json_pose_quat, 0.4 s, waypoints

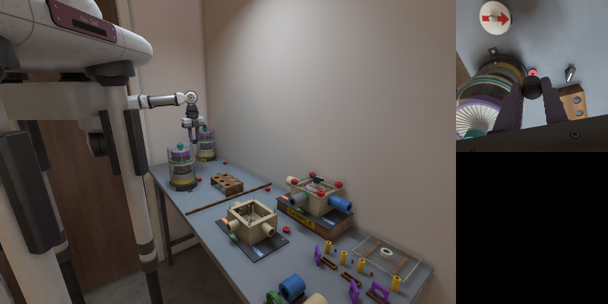R 683 -156 217, 0 -1 -100, 61 -79 1, 24. Base. Camera -359 -486 491, 94 13 -31, 13 -99 -2
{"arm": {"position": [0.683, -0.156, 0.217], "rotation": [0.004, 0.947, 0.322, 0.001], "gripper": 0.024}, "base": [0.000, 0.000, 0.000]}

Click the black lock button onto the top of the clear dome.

{"arm": {"position": [0.613, -0.128, 0.277], "rotation": [0.001, 0.952, 0.307, 0.001], "gripper": 0.000}}
